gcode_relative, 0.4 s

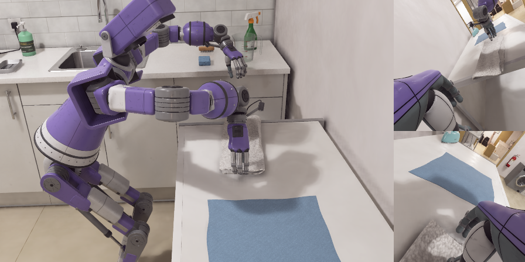R 524 -290 27, 8 6 -99, -11 -99 -7, 47, tips 15 16 124, 21 78 125, 4 78 125, -13 79 122. L 560 360 113, 12 -23 -97, -46 85 -26, 45, tips 15 -17 125, 21 -77 126, 4 -77 125, -12 -77 121. Camera 376 -1399 712, 0 89 -45, 100 -2 -3

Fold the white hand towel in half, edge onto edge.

T1 G91 G1 X0.1 Y-0.2 Z-11.8 A0.0 B0.0 C0.0 S47.0
T2 G91 G1 X0.0 Y0.0 Z0.0 A0.0 B0.0 C0.0 S45.7
